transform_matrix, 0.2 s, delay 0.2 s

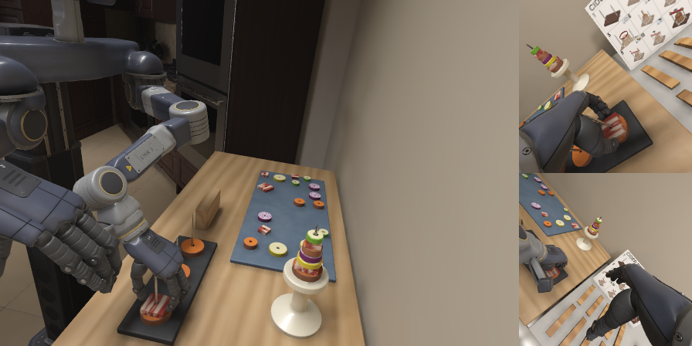R 443 -433 273, -1 1 -100, 88 48 0, 96, tips 15 -12 123, 21 106 124, 4 106 125, -13 107 122, -28 104 102. L 448 -253 52, 0 -1 -100, -99 -13 0, 46, tips 16 -14 125, 24 -75 126, 6 -74 125, -10 -43 56, -22 -42 51. Base. Camera 716 -625 542, -24 88 -42, 94 32 12
right matrix: -0.479 0.878 -0.005 0.443 0.878 0.479 0.006 -0.433 0.008 -0.002 -1.000 0.273; gripper: 0.096; thumb: 0.015 -0.012 0.123; index: 0.021 0.106 0.124; middle: 0.004 0.106 0.125; ring: -0.013 0.107 0.122; little: -0.028 0.104 0.102
left matrix: 0.127 -0.992 0.001 0.448 -0.992 -0.127 -0.007 -0.253 0.008 0.000 -1.000 0.052; gripper: 0.046; thumb: 0.016 -0.014 0.125; index: 0.024 -0.075 0.126; middle: 0.006 -0.074 0.125; ring: -0.010 -0.043 0.056; little: -0.022 -0.042 0.051
base: 0.000 0.000 0.000

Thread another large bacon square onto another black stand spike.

right matrix: -0.479 0.878 -0.005 0.443 0.878 0.479 0.005 -0.434 0.007 -0.002 -1.000 0.273
left matrix: 0.127 -0.992 0.001 0.449 -0.992 -0.127 -0.007 -0.252 0.007 0.000 -1.000 0.125; gripper: 0.054; thumb: 0.015 -0.012 0.125; index: 0.024 -0.082 0.126; middle: 0.006 -0.081 0.125; ring: -0.010 -0.040 0.063; little: -0.021 -0.040 0.056
